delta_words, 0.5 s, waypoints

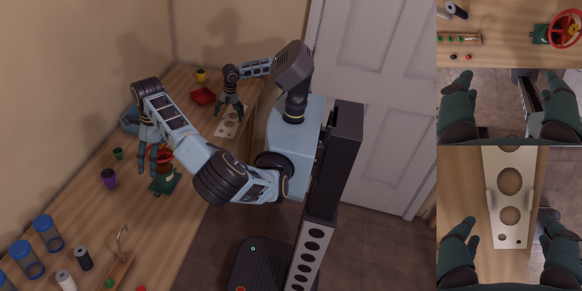R 57 985 1311, 0 100 0, 95 0 -31, 107, tips 19 -62 131, 19 62 131, -19 62 131, -19 -62 131. L -175 695 723, 0 100 0, 32 0 95, 112, tips 19 66 131, 19 -66 131, -19 -66 131, -19 66 131. Base. Camera 1890, 0 67 74, 100 -1 0

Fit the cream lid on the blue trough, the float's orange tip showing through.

R right 16 away 40 tipaway 1 open 1t500500500i500500500m500500500r500500500 L right 0 tipaway 0 B500500500
